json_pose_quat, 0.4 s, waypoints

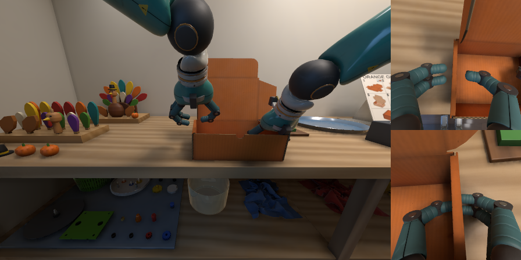R 610 -227 914, 63 -2 -78, -4 -100 -1, 4, tips 0 -9 128, 12 12 130, -12 12 130. L 582 0 989, 64 -3 -77, -3 -100 2, 31, tips 0 25 129, 12 -23 130, -12 -24 130. Base. Head 0 17. Camera 199 0 1080, 96 0 -29, 0 -100 0
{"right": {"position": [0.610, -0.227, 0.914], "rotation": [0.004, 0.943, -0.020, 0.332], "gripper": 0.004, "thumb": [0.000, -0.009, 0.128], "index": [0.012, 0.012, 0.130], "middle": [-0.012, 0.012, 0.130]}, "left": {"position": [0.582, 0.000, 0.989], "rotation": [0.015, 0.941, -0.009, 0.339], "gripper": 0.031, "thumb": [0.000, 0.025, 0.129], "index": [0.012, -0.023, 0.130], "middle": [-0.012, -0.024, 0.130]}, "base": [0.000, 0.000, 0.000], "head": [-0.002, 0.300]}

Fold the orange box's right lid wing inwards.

{"right": {"position": [0.611, -0.227, 0.900], "rotation": [0.003, 0.938, -0.019, 0.346], "gripper": 0.000, "thumb": [0.000, 0.000, 0.123], "index": [0.012, 0.004, 0.126], "middle": [-0.012, 0.002, 0.125]}, "left": {"position": [0.585, 0.002, 0.938], "rotation": [0.004, 0.940, -0.003, 0.342], "gripper": 0.020, "thumb": [0.000, 0.021, 0.129], "index": [0.012, -0.016, 0.130], "middle": [-0.012, -0.016, 0.130]}, "head": [0.001, 0.301]}
